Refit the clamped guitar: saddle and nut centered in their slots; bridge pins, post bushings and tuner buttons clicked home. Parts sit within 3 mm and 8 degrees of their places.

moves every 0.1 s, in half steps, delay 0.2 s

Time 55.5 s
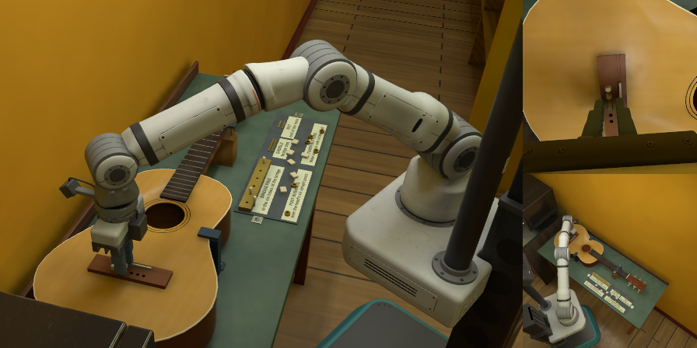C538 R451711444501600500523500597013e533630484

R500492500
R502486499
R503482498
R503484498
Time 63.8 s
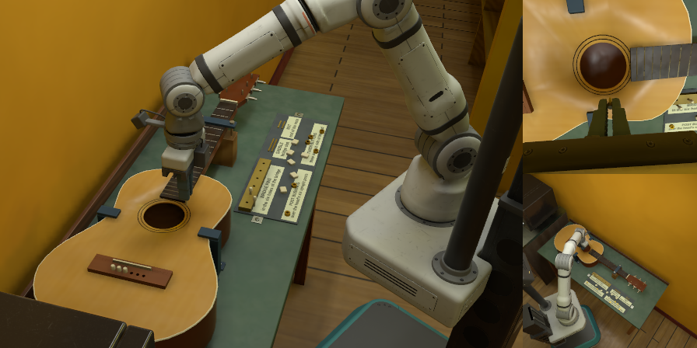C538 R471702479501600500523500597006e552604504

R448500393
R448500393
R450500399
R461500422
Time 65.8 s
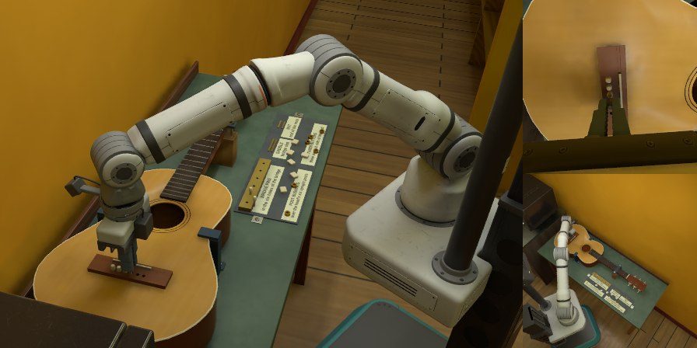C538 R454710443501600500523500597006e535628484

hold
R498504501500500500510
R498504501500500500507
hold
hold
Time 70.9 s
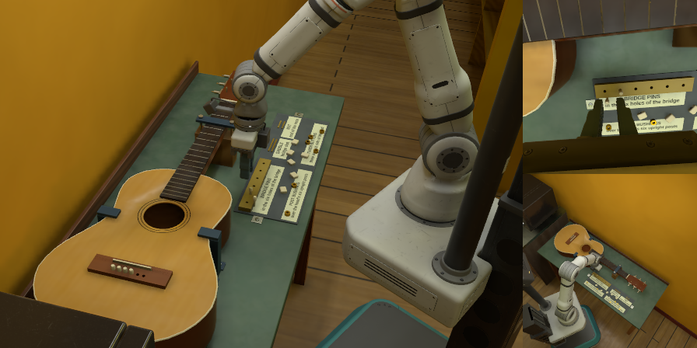C538 R504724531500600499524501597018e566595525

R502546503
R502532499
hold
R499504498
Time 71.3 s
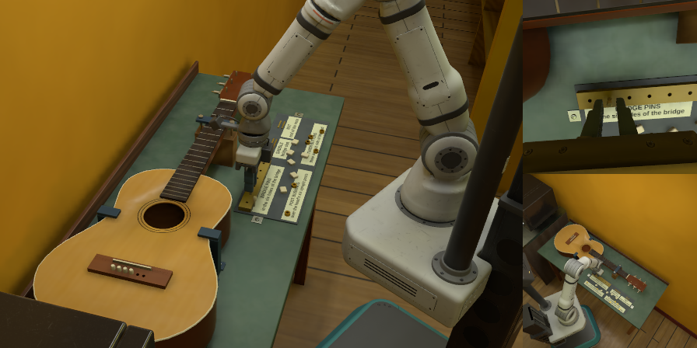C538 R506734533501600500524500597018e559598526

hold
R500500500
R500500500500500500482
hold
R500500500
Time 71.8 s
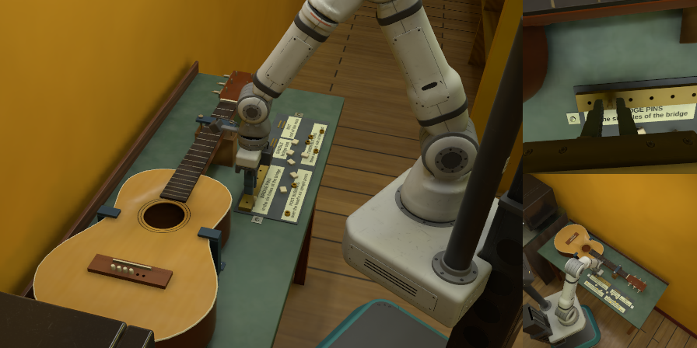C538 R506734533500600500524500597018e559599526

hold
hold
hold
R500498500
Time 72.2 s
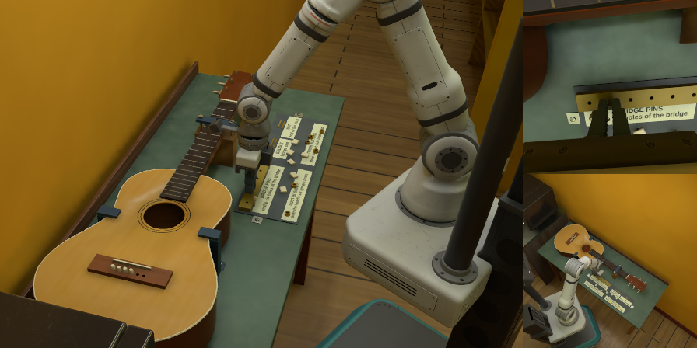C538 R506734533500600500524500597006e558599526

R500484500
R499464498
R494436489
R488416479
R480406462
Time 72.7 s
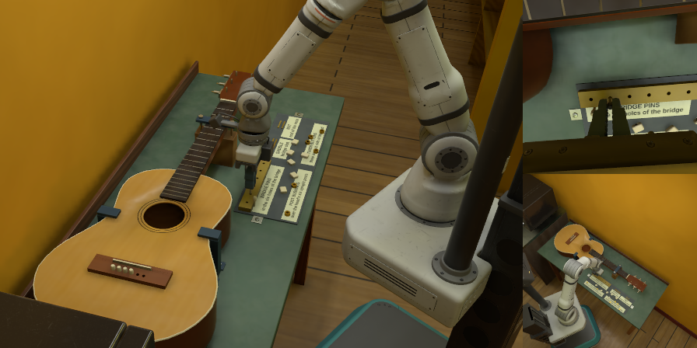C538 R505728532500600500524500597006e564596525

R472410448
R465418436
R460428430
R455446421
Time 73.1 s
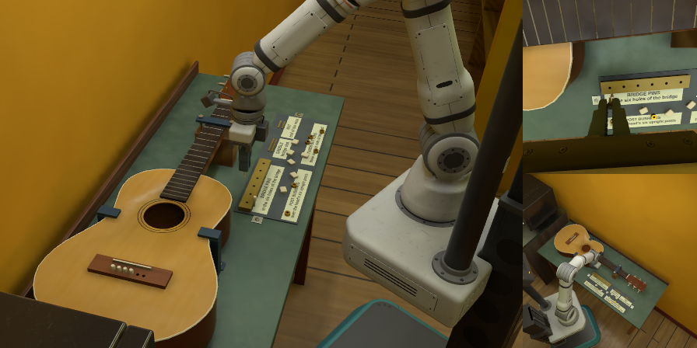C538 R500709522500600500524500597006e573592521

R450468412
R448488406
R447496404
R448500403
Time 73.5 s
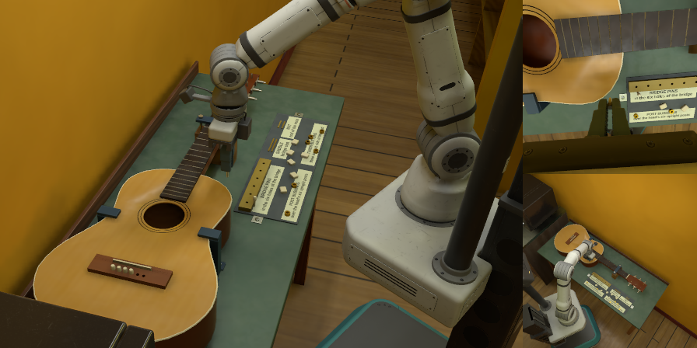C538 R490702505501600500524500597006e569593515

R448500403
R447500404
R447500404
R446502403
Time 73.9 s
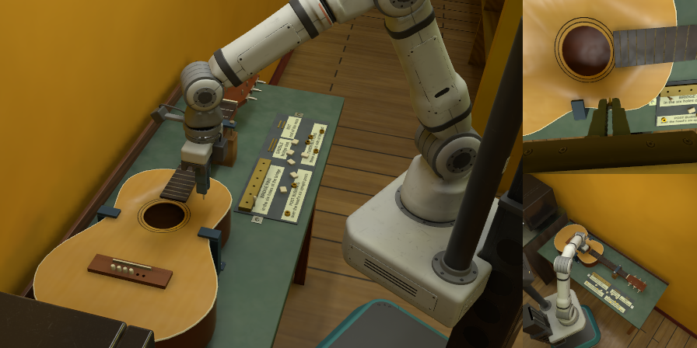C538 R479702485501600500523500597006e559599507

R446502403
R447500404
R447500404
R448500406
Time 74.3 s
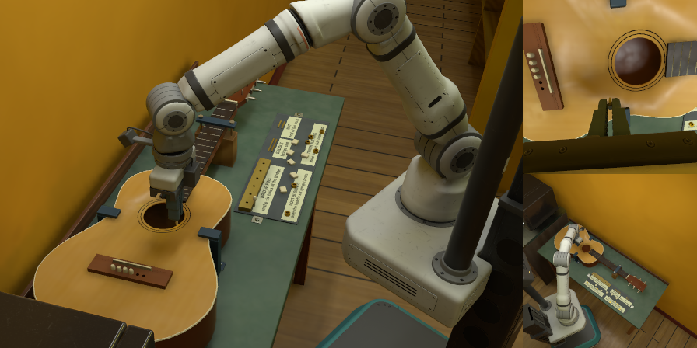C538 R468702465501600500524500597006e549608497

R452500411
R462500430
R475500453
R488500479
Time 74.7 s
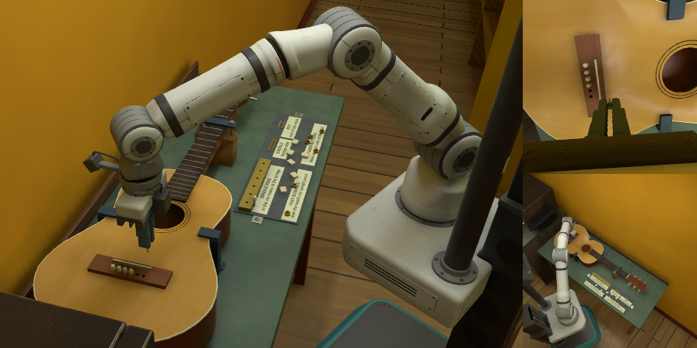C538 R459702447501600500523500597006e540620487

hold
R500498500
hold
R500502500
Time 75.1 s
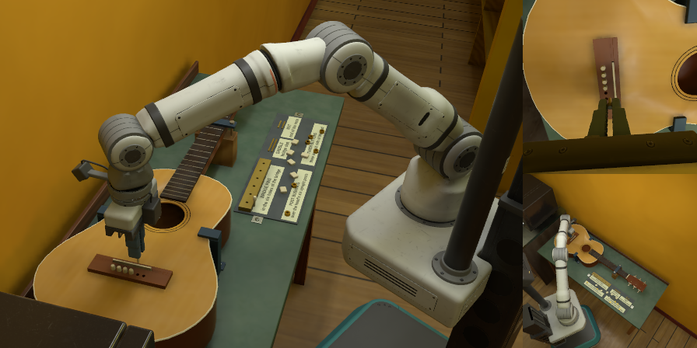C538 R457702444501600500523500597006e538622486

R499512496
R498520491
R497526490
R498526494
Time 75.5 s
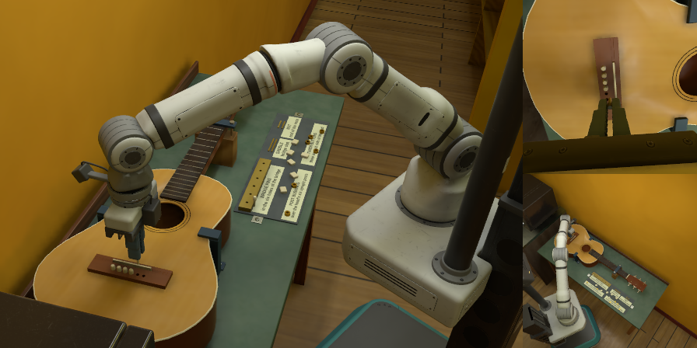C538 R457704444501600500523500597006e538623485

R498522497
R499518498
R500516500
R501516502
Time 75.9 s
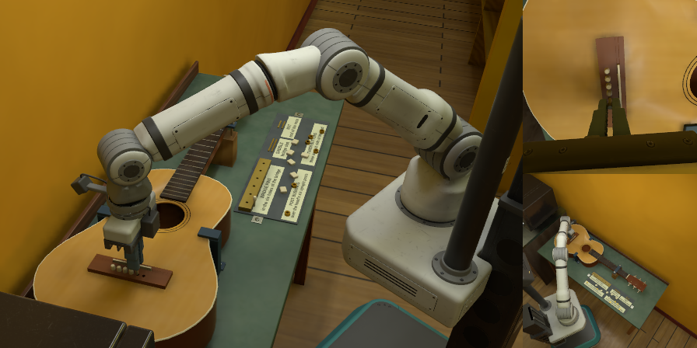C538 R457709443501600500523500597006e537625484

R501512502
hold
hold
hold
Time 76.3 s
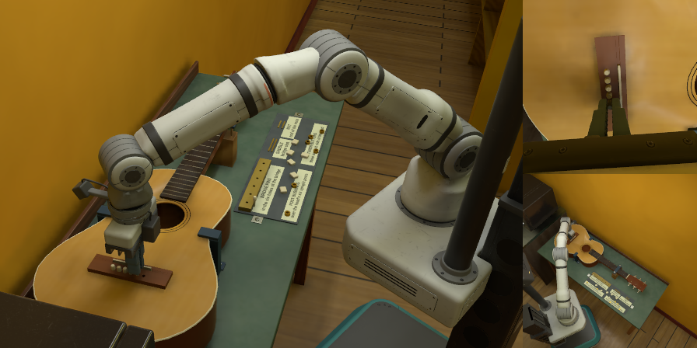C538 R457711443501600500523500597006e536625484

R500502500500500500510
R500502500500500500507
hold
hold
R500498500
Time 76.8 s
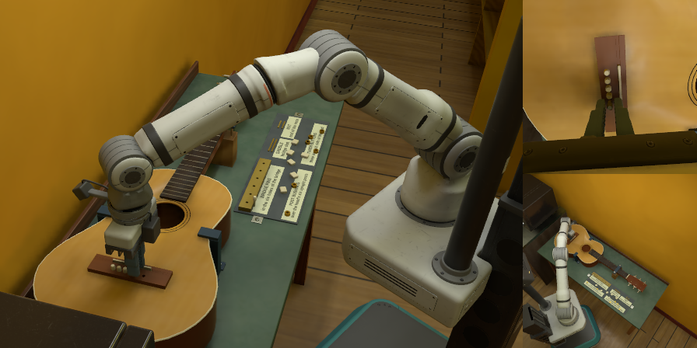C538 R457711443501600500523500597013e536625484

R500494500
R502488499
R503484500
R503484500
hold
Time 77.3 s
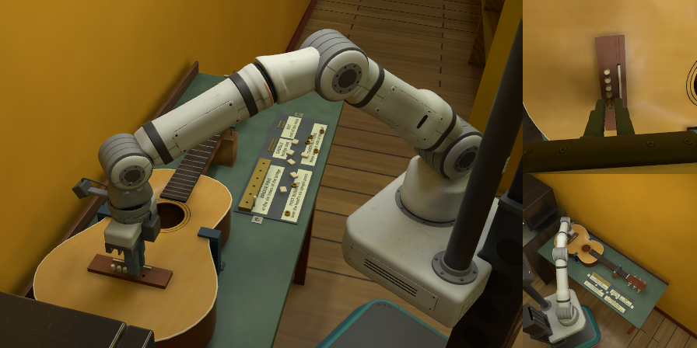C538 R457709443501600500523500597013e537625484

R500494500
hold
R500498500500500500487
hold
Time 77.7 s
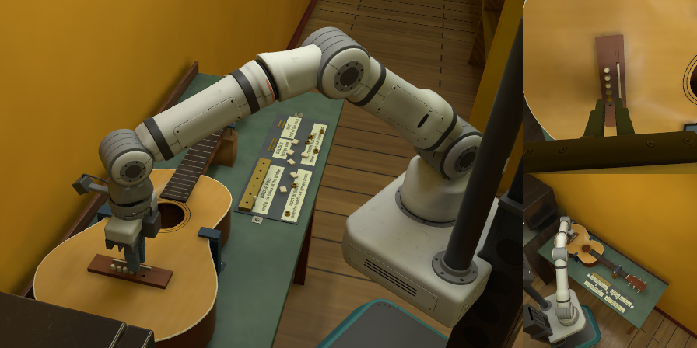C538 R457708443501600500523500597013e537624484

hold
hold
R500506500
R500514500
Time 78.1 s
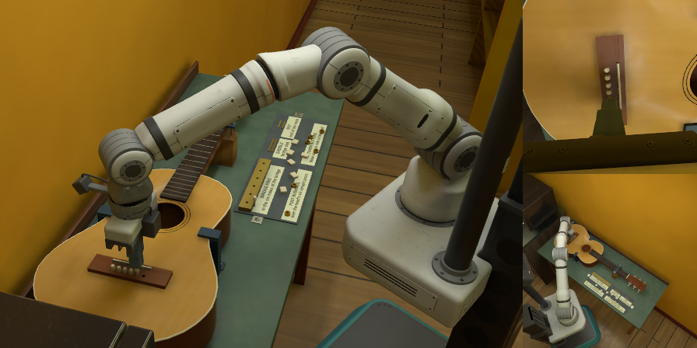C538 R457708443501600500523500597000e537624484

R500522500
R500526500
R500532500
R500536500
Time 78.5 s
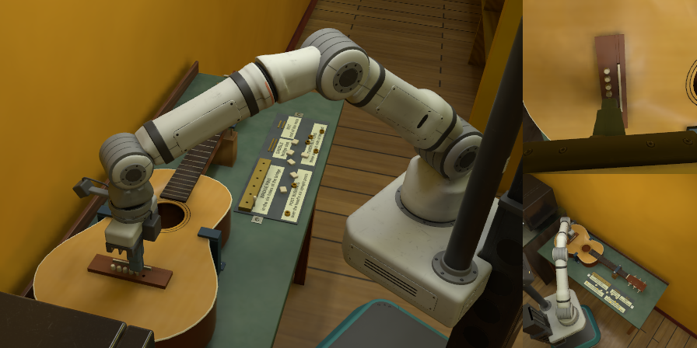C538 R457710443500600499523501597000e537625484

R500532500
hold
hold
R500514500
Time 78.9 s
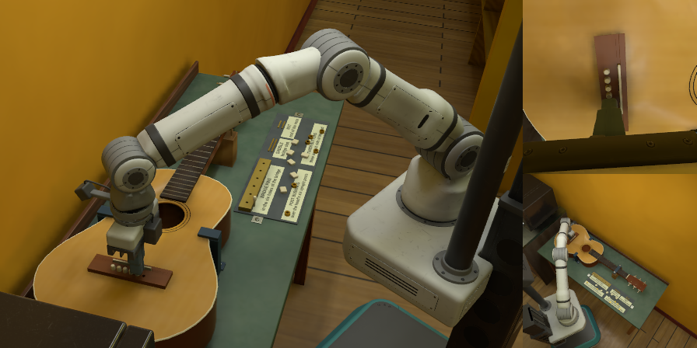C538 R457712443499600499523501597000e537625484

R504498505500500497518
R519484531
R540474563
R553476586
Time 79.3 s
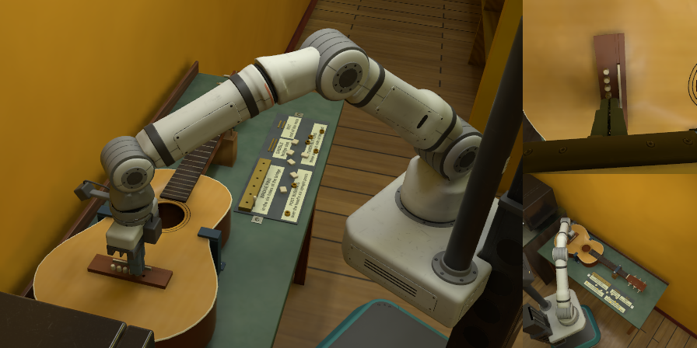C538 R459711445501600499523500597010e538623485

R559490594
R562500597
R561498599
R561498599
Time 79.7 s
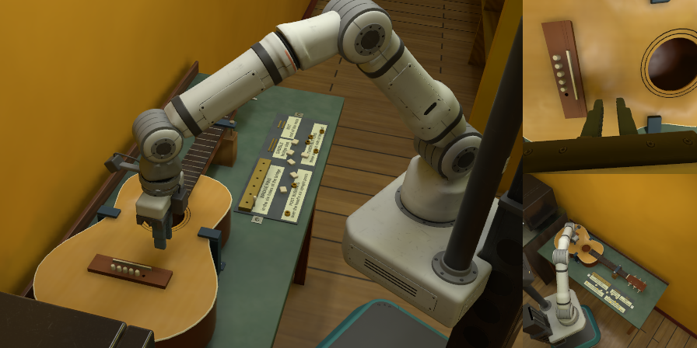C538 R470708463500600499523501597018e548609496

R560500598
R563500598
R563500598
R562500597
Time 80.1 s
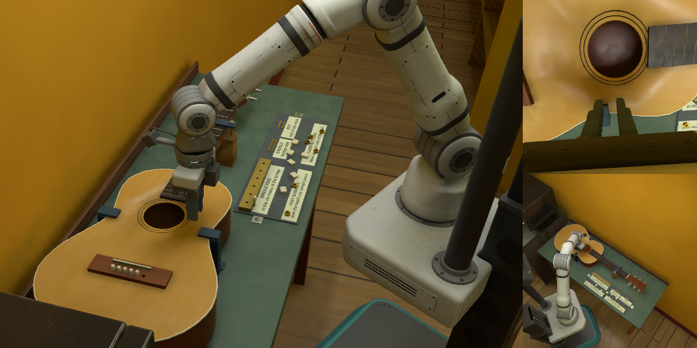C538 R482708483500600499524501597018e559599506

R560500598
R560504598
R560512595
R555534589
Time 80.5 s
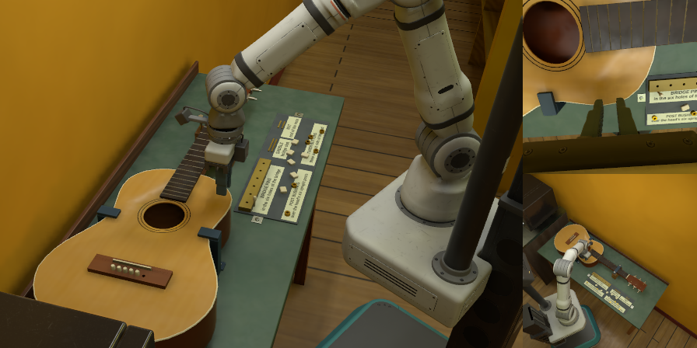C538 R495708504500600499524501597018e569593515

R551556580
R542576569
R534584555
R522580534
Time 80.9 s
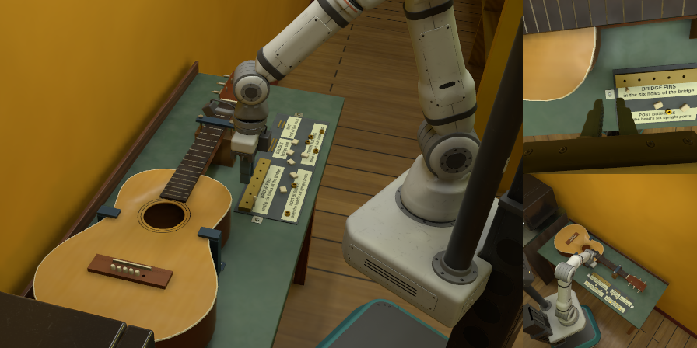C538 R505718520500600499524501597018e571592521

R510568515
R502550503
R501534502
R500516500
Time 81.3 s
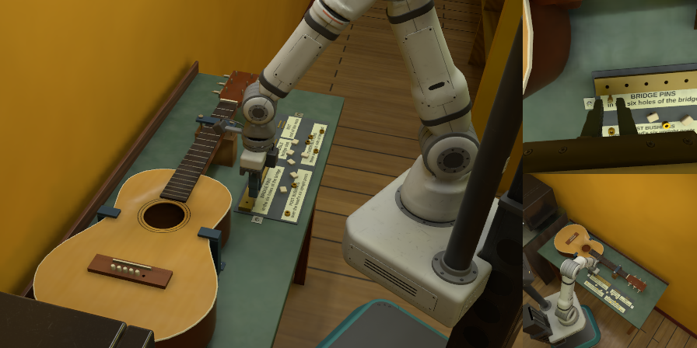C538 R508732525501600499524501597018e562597523

hold
hold
hold
R500500500
R500500500500500500482
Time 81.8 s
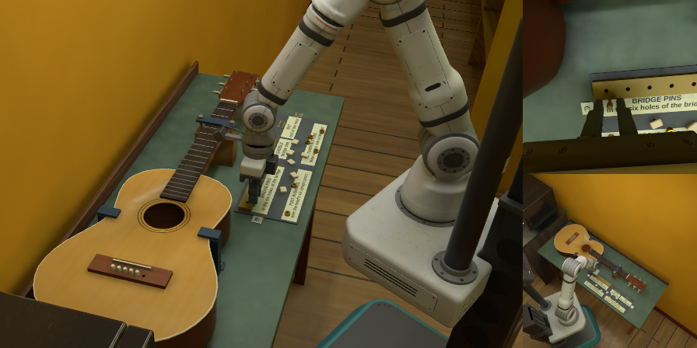C538 R508734525500600499524501597018e560598523

hold
hold
hold
hold
hold
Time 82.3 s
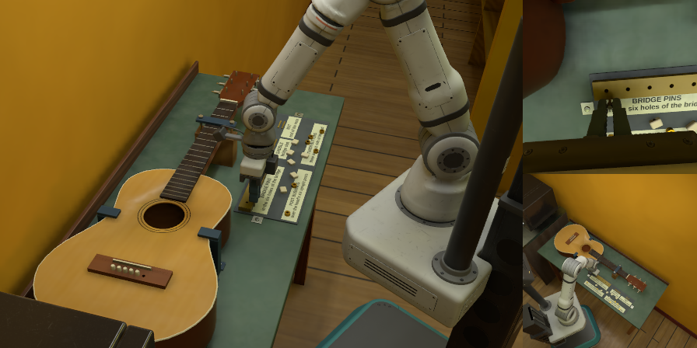C538 R508735525500600499524501597007e560598523

R500496500
R500482500
R498462497
R490434485
R484410470
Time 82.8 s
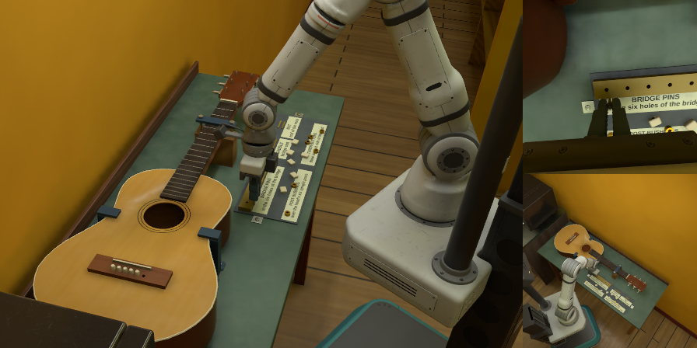C538 R508731525500600499524501597007e563596523

R479398461
R475398456
R465412443
R456430428500502500500
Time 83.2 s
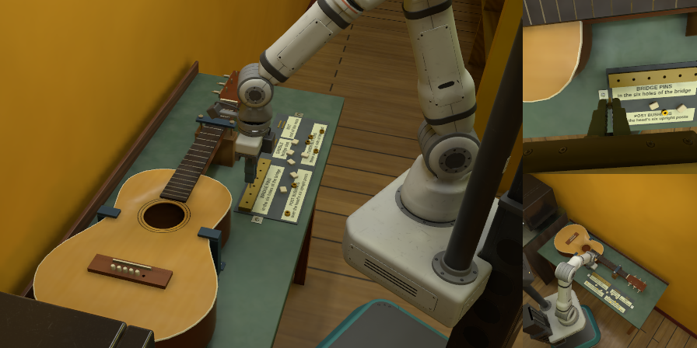C538 R504712518500600499523500597007e574591520

R449460413
R442484405500500500500
R442498401
R440500399
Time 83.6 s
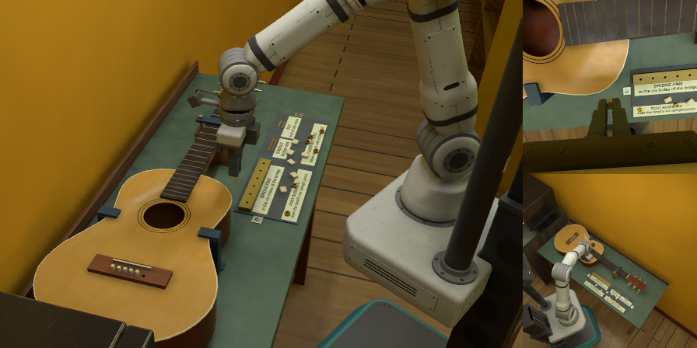C538 R494702501500600500524500597007e572592514

R442500401
R440500402
R440500402
R442500401
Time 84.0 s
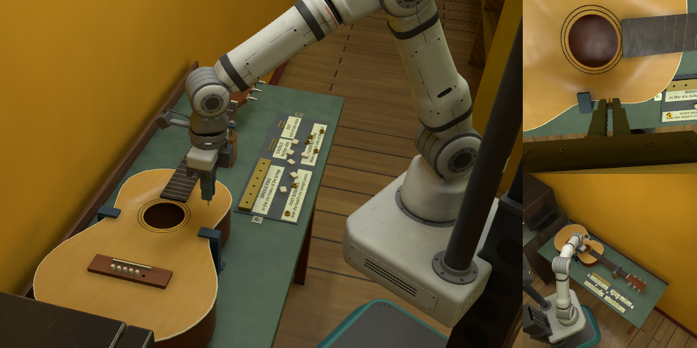C538 R482702480501600500524500597007e560599505

R442500401
R442500401
R441500404
R445502408
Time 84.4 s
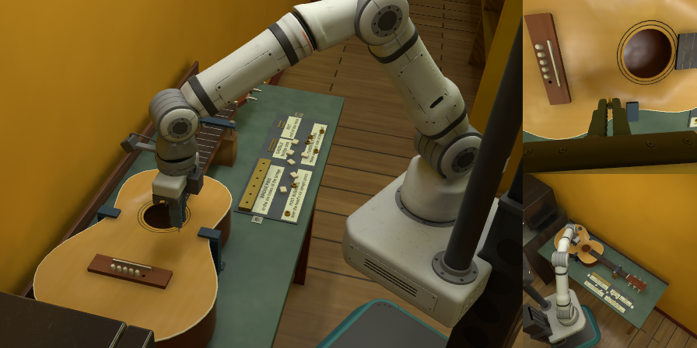C538 R470702460501600500524500597007e549608495

R457502427
R470500450
R486498476
hold
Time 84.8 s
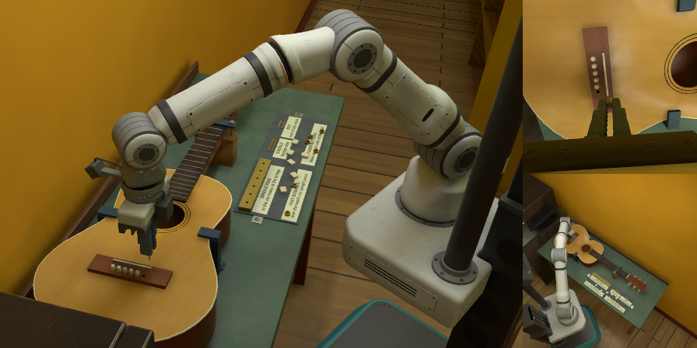C538 R461702445501600500524500597007e541619486

hold
hold
hold
R498510497
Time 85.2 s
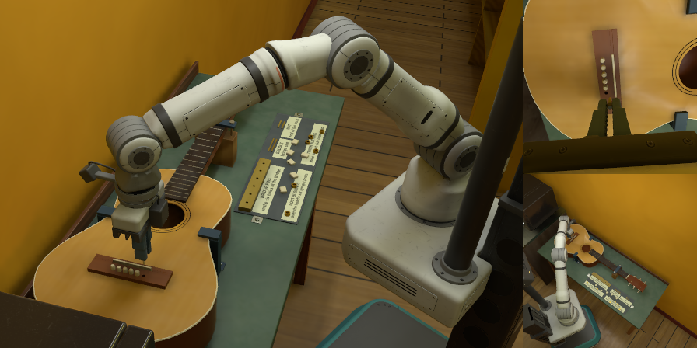C538 R460702444500600500524500597007e541620486

R497520492
R498528491
R499526493
R500520497
R499518498
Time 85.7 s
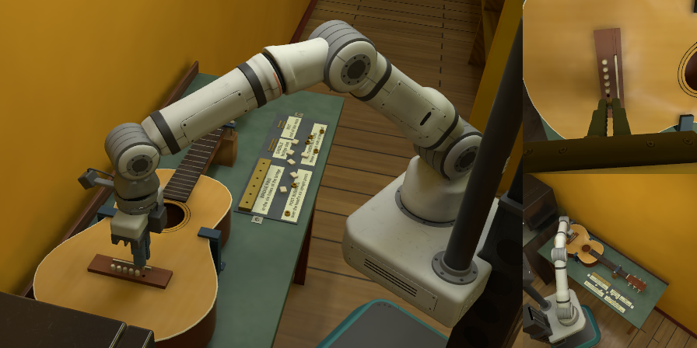C538 R460706442501600500524500597007e539622484

R500518500
R500518500
hold
R498508501
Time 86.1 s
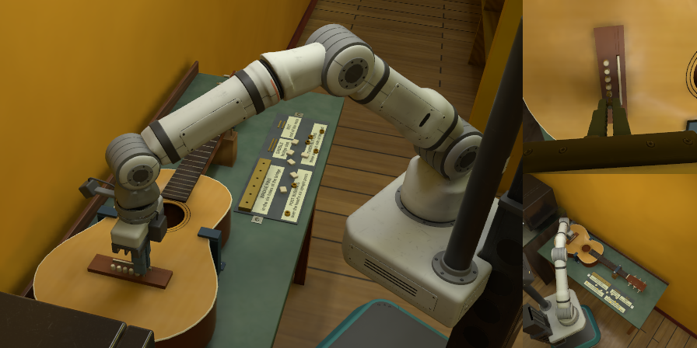C538 R460710442500600500524500597007e539623484

hold
hold
R498502501500500500510
R498502501500500500506
hold
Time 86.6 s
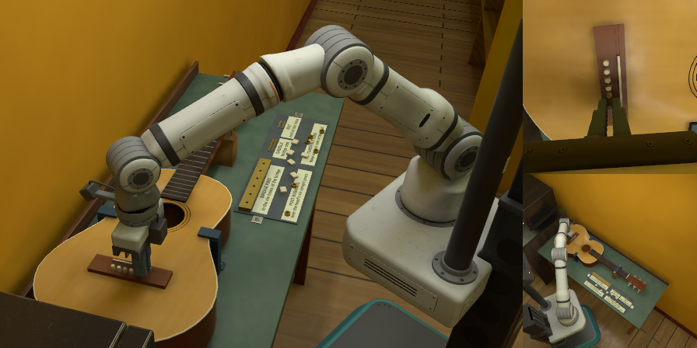C538 R460711442500600500524500597007e538623484

hold
hold
R502494499
R503488500
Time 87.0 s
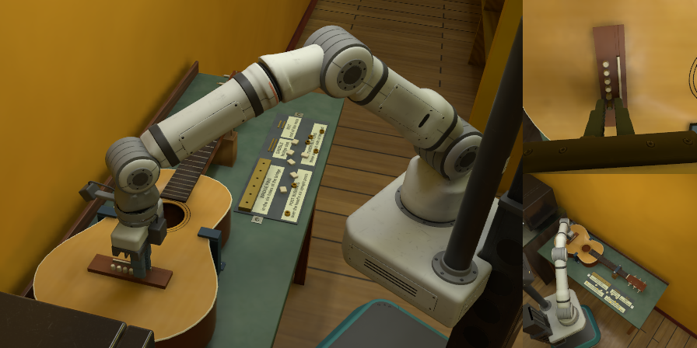C538 R460711442501600500524500597013e538623484

R503482500
R503484500
R500490500
hold
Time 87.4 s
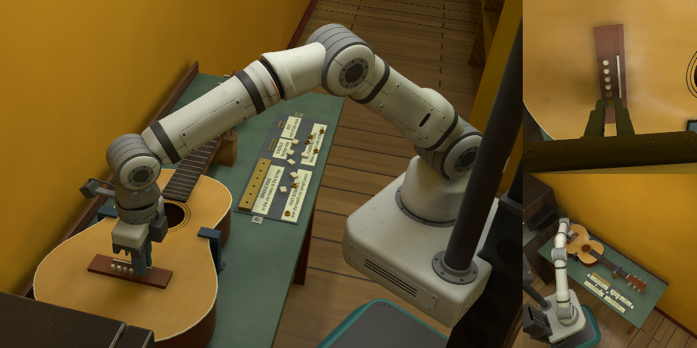C538 R460709442500600500524500597013e539622484

hold
R500500500500500500487
hold
hold
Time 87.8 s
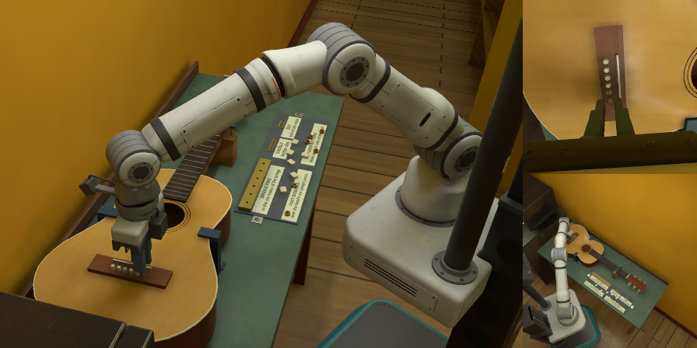C538 R460708442500600500524500597013e539622484

hold
hold
R500508500
R500518500
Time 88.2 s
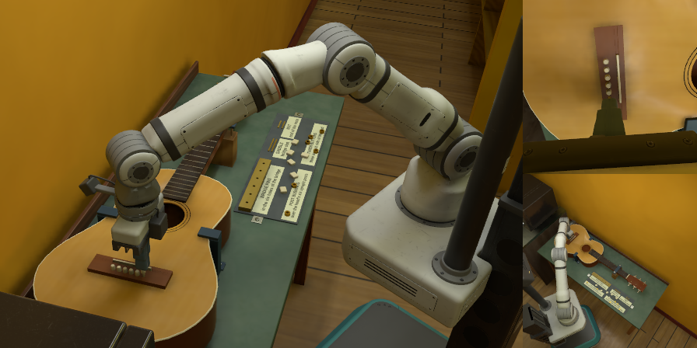C538 R460708442500600500524500597000e539622484

R500526500
R500530500
R500534500
R500538500
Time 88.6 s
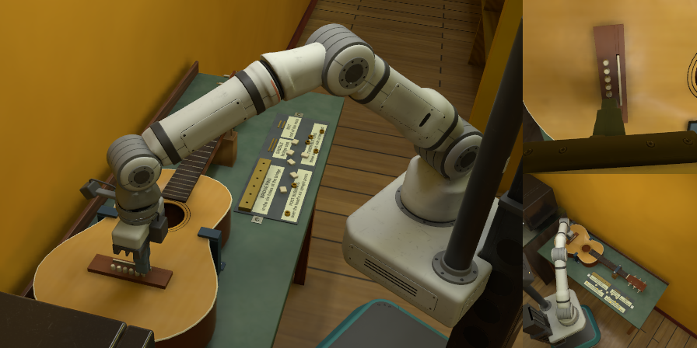C538 R460711442500600499524501597000e539623484

R500532500
hold
hold
R500514500
R504496505502500496523
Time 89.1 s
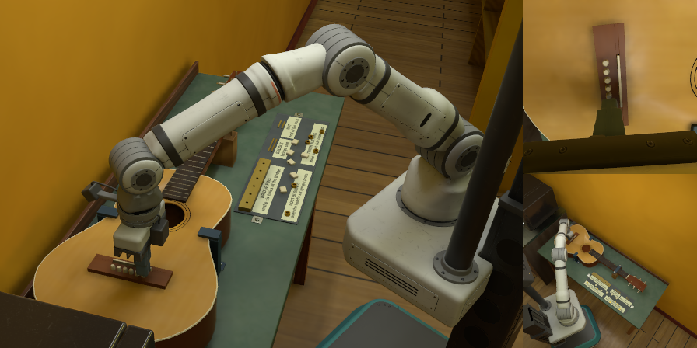C538 R460712442499600499524501597000e538623484

R525484528
R552474559
R571476579
R576490585
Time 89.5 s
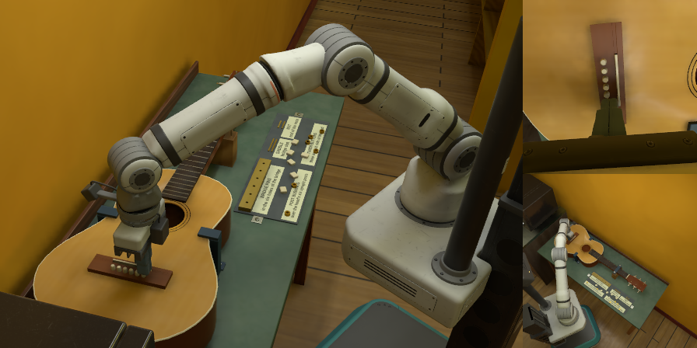C538 R463710446501600500524500597008e543617487

R578500589
R579500590
R579498590
R578498589
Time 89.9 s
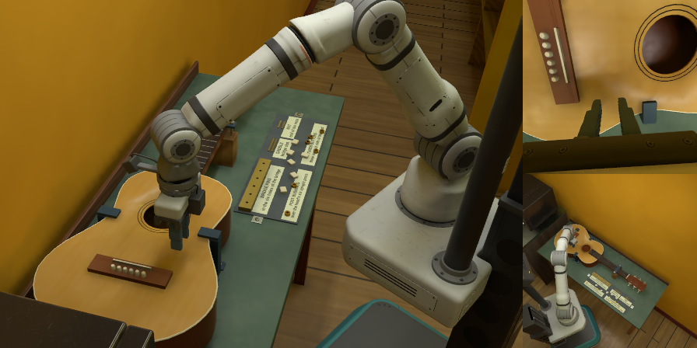C538 R479708463500600500524500597023e556603498

R578498589
R578500589
R577506587
R577514587
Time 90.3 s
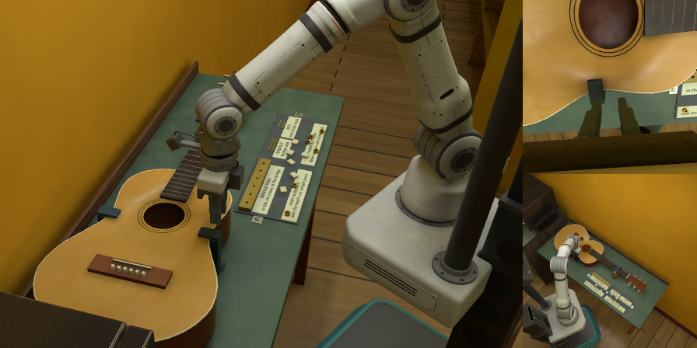C538 R495708481500600499524500597023e569594508

R573532582
R571548579
R565562576
R563566573
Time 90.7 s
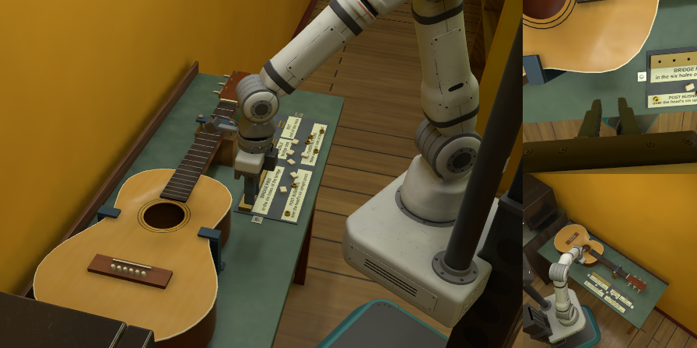C538 R510712499500600499524500597023e578590514

R562570571
R560572565
R543572548
R524568527
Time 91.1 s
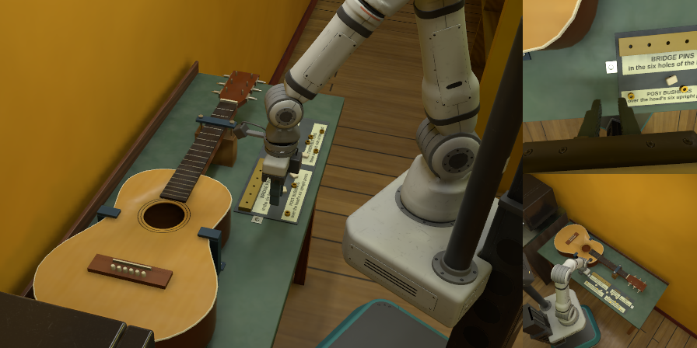C538 R523726514501600500524500597023e576591519

R509554511
R504536505
R501518502
R500506500
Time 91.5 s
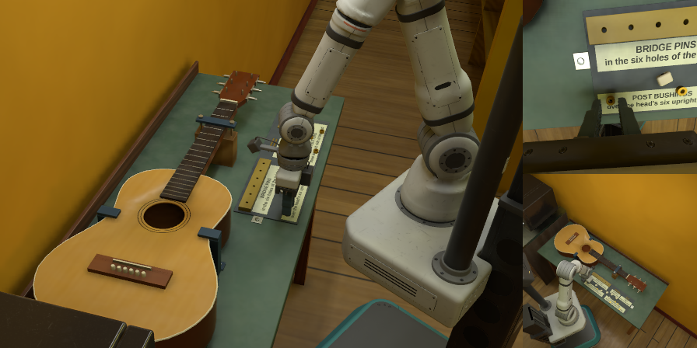C538 R528738519501600500524500597023e566595520

hold
hold
hold
R500500500500500500477
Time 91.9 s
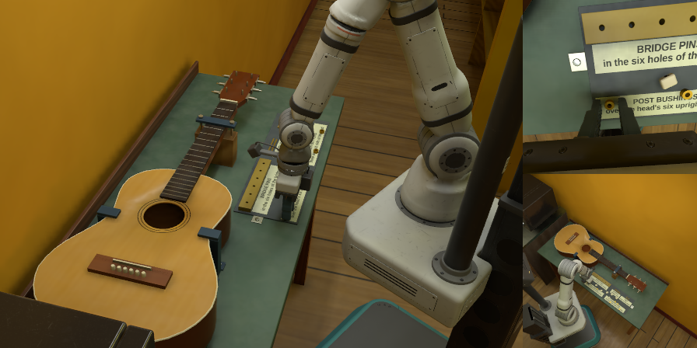C538 R528740519501600500524500597023e565595520

hold
hold
hold
R500496500
